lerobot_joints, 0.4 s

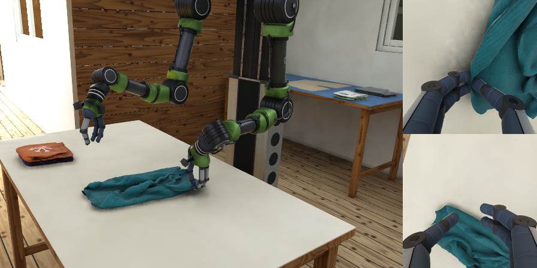R joints -1 10 102 19 -71 151, 597 -178 163, 9 0 -100, -87 -49 -8, 32, tips 0 -25 145, 12 24 147, -12 24 147. L joints 4 -15 105 46 -92 89, 364 146 29, -1 -11 -99, 2 -99 11, 0, tips 0 10 146, 12 -6 147, -12 -4 147. Torso joints 711. Base. Camera 1194 1069 609, -65 -70 -30, -74 67 3
{"right_j1.pos": -1.2, "right_j2.pos": 9.8, "right_j3.pos": 101.7, "right_j4.pos": 18.6, "right_j5.pos": -70.7, "right_j6.pos": 150.8, "right_grip.pos": 25, "right_thumb_x.pos": 0.0, "right_thumb_y.pos": -25.0, "right_thumb_z.pos": 145.5, "right_index_x.pos": 11.5, "right_index_y.pos": 24.0, "right_index_z.pos": 146.6, "right_middle_x.pos": -11.5, "right_middle_y.pos": 23.8, "right_middle_z.pos": 146.8, "left_j1.pos": 3.9, "left_j2.pos": -14.8, "left_j3.pos": 104.9, "left_j4.pos": 46.0, "left_j5.pos": -92.3, "left_j6.pos": 88.5, "left_grip.pos": 0, "left_thumb_x.pos": 0.0, "left_thumb_y.pos": 10.1, "left_thumb_z.pos": 145.6, "left_index_x.pos": 11.5, "left_index_y.pos": -5.9, "left_index_z.pos": 147.0, "left_middle_x.pos": -11.5, "left_middle_y.pos": -4.1, "left_middle_z.pos": 147.4, "t1.pos": 711.1, "forward.pos": 0.0, "left.pos": 0.0, "turn_left.pos": 0.0}

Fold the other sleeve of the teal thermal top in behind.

{"right_j1.pos": -1.2, "right_j2.pos": 9.8, "right_j3.pos": 101.7, "right_j4.pos": 18.6, "right_j5.pos": -70.7, "right_j6.pos": 150.8, "right_grip.pos": 25, "right_thumb_x.pos": 0.0, "right_thumb_y.pos": -25.0, "right_thumb_z.pos": 145.1, "right_index_x.pos": 11.5, "right_index_y.pos": 24.2, "right_index_z.pos": 146.9, "right_middle_x.pos": -11.5, "right_middle_y.pos": 24.3, "right_middle_z.pos": 147.3, "left_j1.pos": -3.3, "left_j2.pos": -15.1, "left_j3.pos": 107.8, "left_j4.pos": 39.3, "left_j5.pos": -90.2, "left_j6.pos": 94.1, "left_grip.pos": 0, "left_thumb_x.pos": 0.0, "left_thumb_y.pos": -15.5, "left_thumb_z.pos": 131.3, "left_index_x.pos": 11.5, "left_index_y.pos": 13.9, "left_index_z.pos": 136.3, "left_middle_x.pos": -11.5, "left_middle_y.pos": 17.5, "left_middle_z.pos": 135.7, "t1.pos": 711.1, "forward.pos": 0.1, "left.pos": 0.0, "turn_left.pos": 0.0}
